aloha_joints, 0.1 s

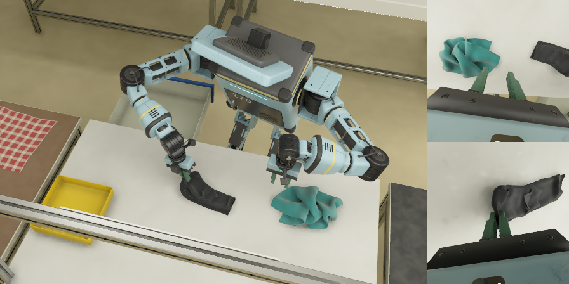R joints 119 35 -105 105 -85 63 65, 484 -100 880, 0 25 -97, -3 97 25, 7. L joints 114 58 -70 123 99 -105 74, 409 264 1032, 1 -1 -100, 14 -99 1, 40. Torso joints 415. Base. Camera 1327 488 2446, -54 -29 -79, -50 87 1
[1.986, 1.020, -1.219, 2.148, 1.732, -1.840, 1.286, 0.37, 2.071, 0.617, -1.835, 1.828, -1.491, 1.095, 1.139, 0.06, 0.415, 0.000, 0.000, 0.000]

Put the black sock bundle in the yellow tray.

[1.987, 1.022, -1.218, 2.148, 1.732, -1.840, 1.285, 0.37, 2.157, 0.576, -1.804, 1.812, -1.409, 1.178, 1.149, 0.07, 0.415, 0.000, 0.000, 0.000]
